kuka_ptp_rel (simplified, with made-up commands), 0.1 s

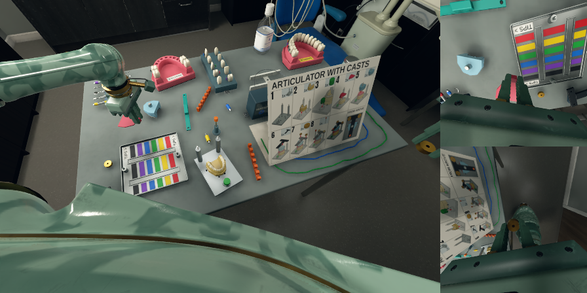R joints 106 71 -91 123 -121 120 -118, 364 -316 311, 0 0 -100, -77 -64 0, 23. L joints 62 70 -75 106 104 -95 -19, 402 388 119, 0 1 -100, -99 -11 0, 12. Torso joints 433. Base. Head 15 60. Camera 102 17 593, 48 13 -87, 26 -97 0

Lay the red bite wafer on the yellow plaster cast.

R: PTP_REL {A1 0.02, A2 0.00, A3 0.01, A4 0.05, A5 0.00, A6 0.02, A7 0.04}
R: GRIP(15.5)
L: PTP_REL {A1 0.49, A2 -1.40, A3 -0.38, A4 3.27, A5 0.10, A6 -1.64, A7 1.86}
L: GRIP(9.9)
